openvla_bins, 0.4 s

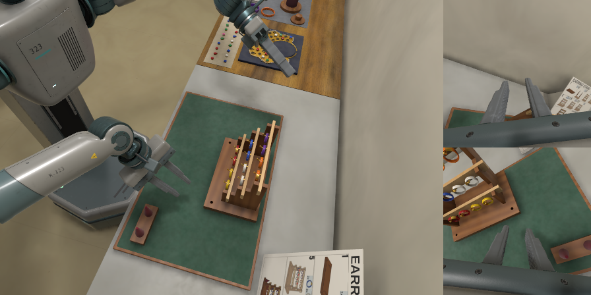R -114 105 765, 43 50 75, -67 74 -10, 35. L 191 -216 796, 66 75 8, -14 22 -96, 35. Base. Camera 828, 7 -53 -84

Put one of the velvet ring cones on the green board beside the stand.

80 155 115 106 106 183 69 128 128 128 128 128 128 70 128 128 128
